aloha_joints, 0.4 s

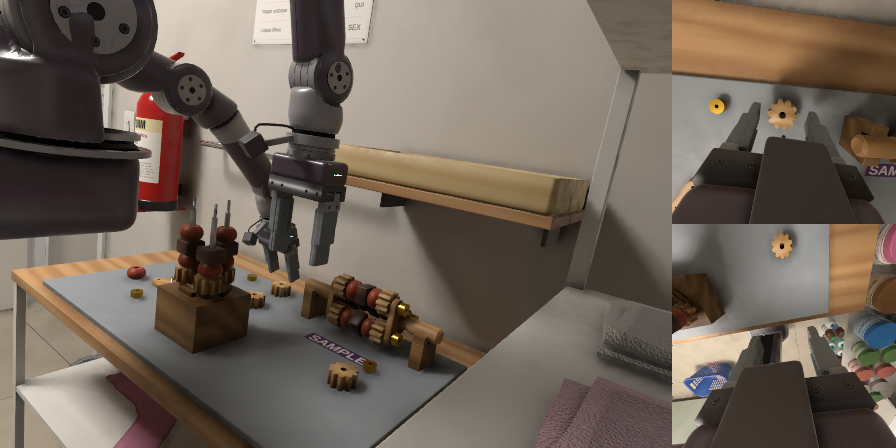R joints 9 17 21 128 0 15 -9, 332 -231 252, 0 0 -100, 0 -100 0, 64. L joints -9 83 9 43 -5 25 9, 660 97 71, 34 -2 -94, -8 -100 0, 65. Torso joints 869. Base. Camera -109 -621 405, 78 59 -19, 62 -77 14
[-0.164, 1.447, 0.164, 0.752, -0.082, 0.432, 0.156, 0.69, 0.155, 0.294, 0.358, 2.232, 0.008, 0.254, -0.166, 0.69, 0.869, 0.000, 0.000, 0.000]

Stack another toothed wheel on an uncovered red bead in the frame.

[-0.165, 1.598, 0.112, 0.632, -0.079, 0.452, 0.154, 0.69, 0.155, 0.294, 0.358, 2.232, 0.008, 0.253, -0.166, 0.69, 0.869, 0.000, 0.000, 0.000]
